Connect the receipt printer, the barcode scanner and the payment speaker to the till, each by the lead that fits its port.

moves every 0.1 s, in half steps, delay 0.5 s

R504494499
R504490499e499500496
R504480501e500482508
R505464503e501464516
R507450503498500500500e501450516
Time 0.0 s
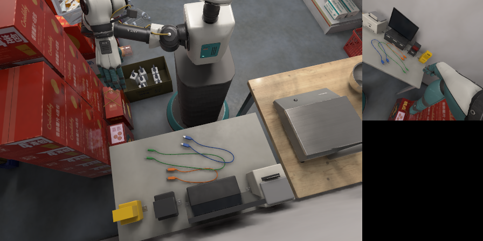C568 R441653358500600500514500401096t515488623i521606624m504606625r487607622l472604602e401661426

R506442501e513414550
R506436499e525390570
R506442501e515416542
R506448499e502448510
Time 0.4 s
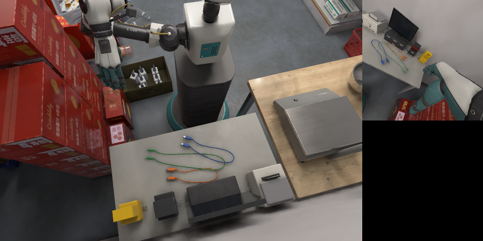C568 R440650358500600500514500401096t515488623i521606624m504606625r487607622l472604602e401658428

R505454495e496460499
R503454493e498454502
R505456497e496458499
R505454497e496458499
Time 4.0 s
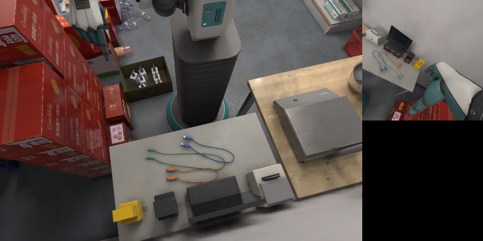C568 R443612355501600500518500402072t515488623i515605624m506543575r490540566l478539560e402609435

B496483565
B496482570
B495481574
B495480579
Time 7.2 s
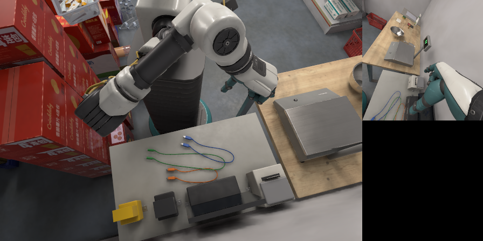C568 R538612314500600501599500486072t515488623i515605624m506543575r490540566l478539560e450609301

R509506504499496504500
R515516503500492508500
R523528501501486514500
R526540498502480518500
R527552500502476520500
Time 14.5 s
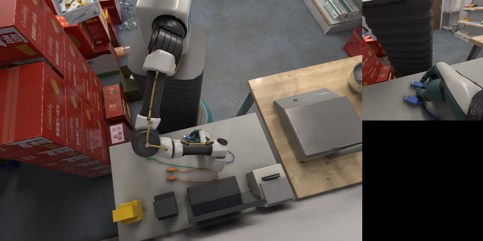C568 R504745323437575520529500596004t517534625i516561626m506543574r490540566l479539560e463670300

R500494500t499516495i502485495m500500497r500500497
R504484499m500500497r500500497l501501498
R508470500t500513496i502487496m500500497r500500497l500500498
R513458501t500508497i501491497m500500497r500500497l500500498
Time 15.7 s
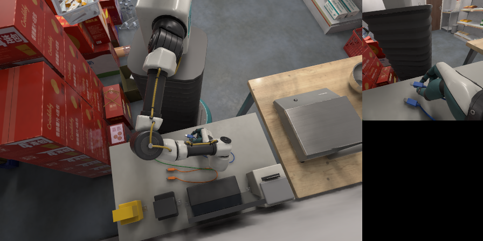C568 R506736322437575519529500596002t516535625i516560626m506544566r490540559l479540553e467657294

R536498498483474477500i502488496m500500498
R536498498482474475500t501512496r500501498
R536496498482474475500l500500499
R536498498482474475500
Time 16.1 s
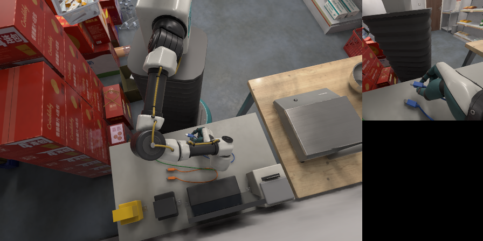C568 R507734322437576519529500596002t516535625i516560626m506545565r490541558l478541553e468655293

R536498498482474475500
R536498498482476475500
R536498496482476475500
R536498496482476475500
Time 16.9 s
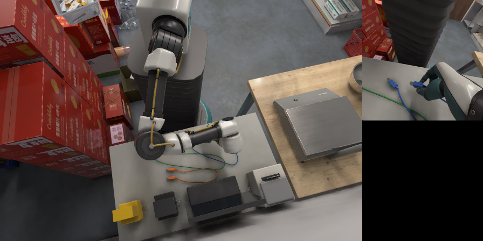C568 R523735319467592480497520598001t516536625i516560625m507545563r490543556l478542551e468664296

R536496496482476473500
R536496496480476474500
R534496497480476474500
R534494497482478475500t502513496i502487496
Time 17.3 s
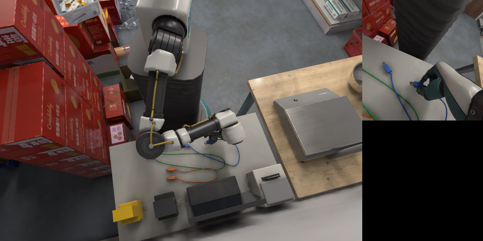C568 R531735317489593465485533593001t516536625i516560625m507545563r490543556l478542551e467672299

R536494496482478475500t502512496i501488496m500500499
R538494496482478473500
R538494496480478474500t502513496i502487496
R536494494480478474500t501512496i502488496
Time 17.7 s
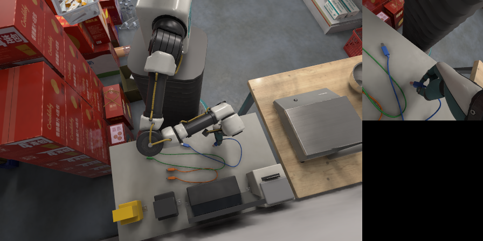C568 R539735316513587453477549584001t516536625i516560625m507545563r490543556l478542551e465680305

R536494496478478474500t501513496i502487496
R536494494479478476500t501512496i502488496
R536494496479478476500t500513496i502487496
R536494494477478476500t500512496i502488496
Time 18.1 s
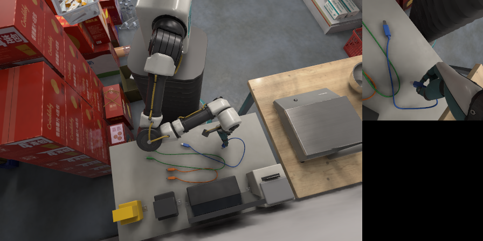C568 R547733314537576447475563573001t517536625i516560626m507545563r490543556l478542551e462689312

R538494496475480477500t500513496i502487496
R538494496475482477500t501511496i502488496
R540496496473482477500
R538496494471482480500t501514495i503486495
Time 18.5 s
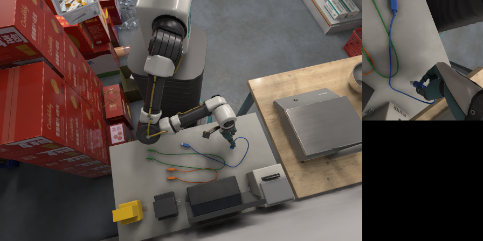C568 R555732312558560444477577559001t517536625i516560626m507545562r490543556l478542551e460698322

R539498492469482480500t501517494i503483494
R540500487469484480500t501519493i503481493
R543504483470486482500t501521492i503479491
R544510474470486484500t502523491i504477490
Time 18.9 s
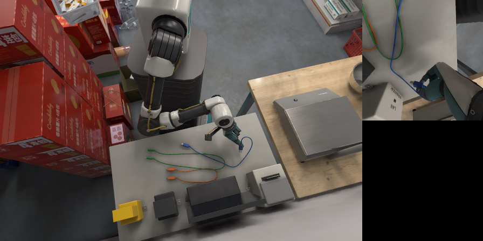C568 R564730311574539445484590542001t517536625i516560626m507545562r490543556l478542551e459706334

R538516467475490489500t502524490i505476490
R529524461484494493500
R519522463491496496500t501521492i504480492
R510516471t501518493i503482493
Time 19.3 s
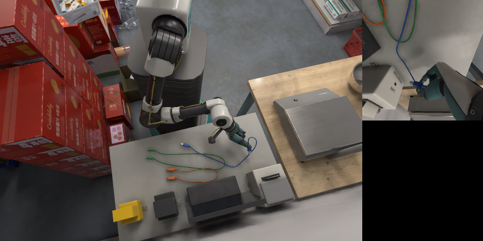C568 R572729308585516449494598520001t517536624i516559626m507545562r490543556l478542551e460710344

R504510481500500500500t501516494i503484494
R503508485t500511496i501488496
R502506489
R502504491
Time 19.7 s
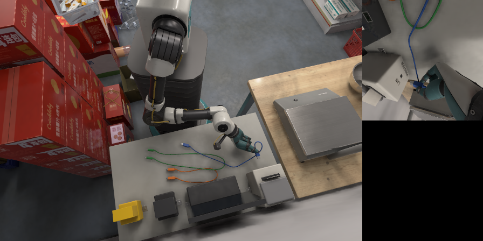C568 R579732302588503453500600505001t517536624i515559625m507545562r490543556l478542551e463711344

Ri502489496
hold
hold
hold
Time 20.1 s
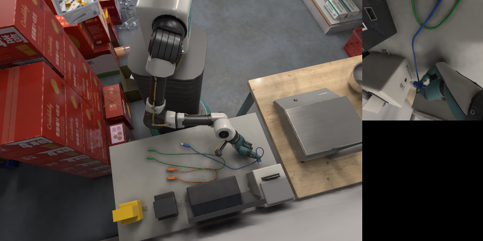C568 R581736297589501454501600504001t517536624i516559626m507545562r490543556l478542551e464710340

R501498496495500507500
R502500489490500512500
R502500489492498510500
R501500496495498507500
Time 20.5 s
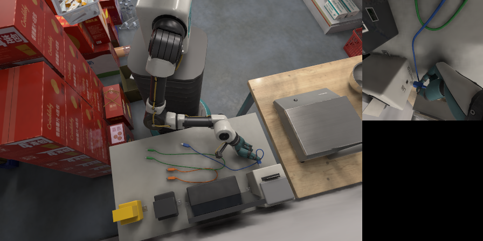C568 R581737296589501454501600504001t517536624i516560625m507545562r490543556l478542551e464709339

hold
R502496502
hold
hold
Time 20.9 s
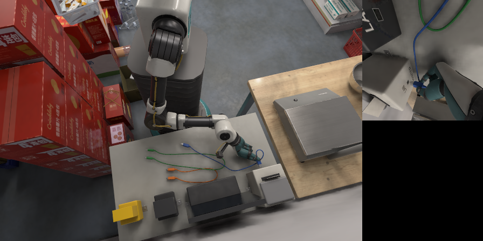C568 R581737294589504454495600500001t517536624i516560625m507545562r490543556l478542551e466710339

R500498500500500498500
R502498500
R502498498
R503496495
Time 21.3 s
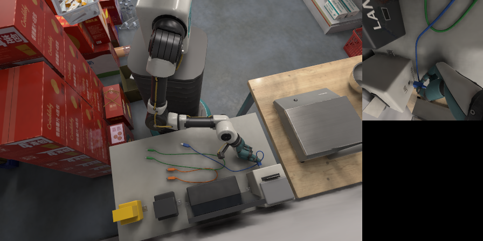C568 R581737294589505455493600499001t517536624i516560625m507545562r490543556l478542551e466710338

R501496494
R500496492
R498496492
R499496494
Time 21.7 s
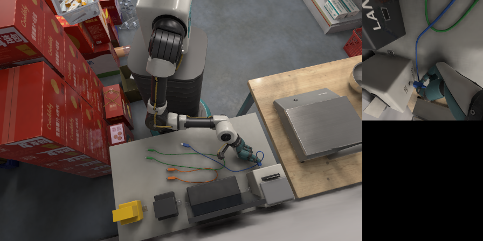C568 R581737293589505454494600499001t517536624i516560625m507545562r490543556l478542551e466710338

R501496496t500514495i502486495
Rt500517494i503483494
Rt501519493i504481493
Rt502521492i504479492
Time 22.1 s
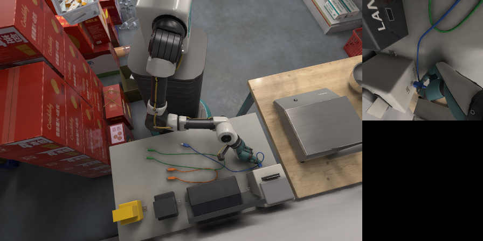C568 R581737291589504455494600499001t516536624i516560625m507545562r490543556l478542551e466708336

Rt502523491i504476490
Rt502523490i503475489
R502496498t503531485i507468484
R501496496t503530486i506469485
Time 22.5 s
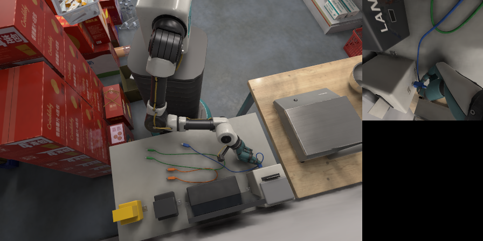C568 R581737291589505455494600499001t516537624i516560626m507545562r490543556l478542551e465708336

R502496491t503533483i507466482
R500494490
R499494488
R499494486
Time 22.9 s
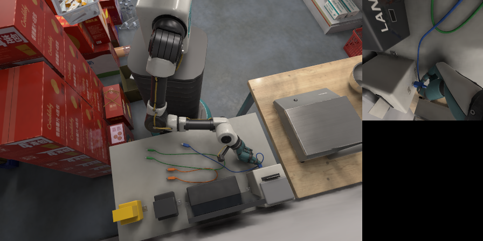C568 R581737291589505455494600499000t516538624i515560626m507545562r490543556l478542551e466708335

R499494486
R499494486
R497494486
hold
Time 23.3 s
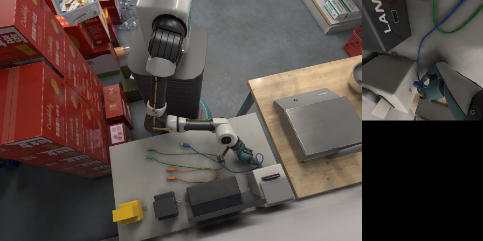C568 R581736290589505455494600499000t515538624i515561626m507545562r490543556l478542551e465707334

hold
hold
R497494488
R499494486
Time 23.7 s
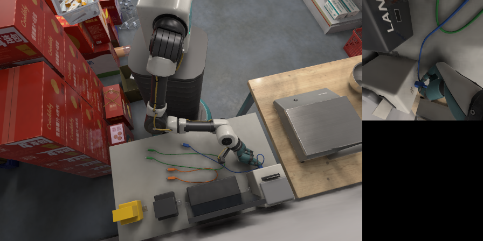C568 R581736289589505455495600500000t513539623i515561626m507545562r490543556l478542551e465706332

hold
hold
hold
R499492488
R499492486
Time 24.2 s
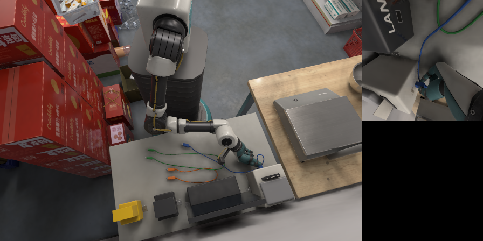C568 R581736288589505455495600500000t511539623i515562626m507545562r490543556l478542551e465706332

R499492486
hold
R499492488496502501500
hold
R499492488
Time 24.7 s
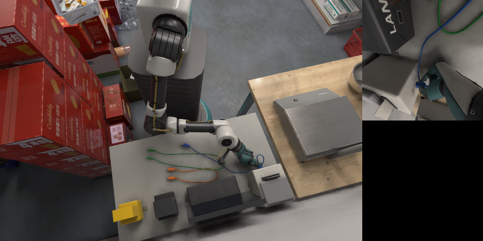C568 R581736288589505455495600500000t510540623i515562626m507545562r490543556l478542551e465706331

R499490486
R501490484
hold
R501490485
R503490487
R504490489
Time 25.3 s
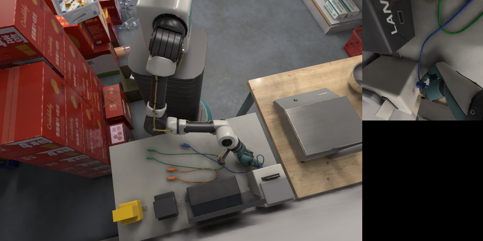C568 R581736287589505454495600500000t509540622i515562626m507545562r490543556l478542551e465706331

R503492495
R502496500
R503498505
R504500509
hold
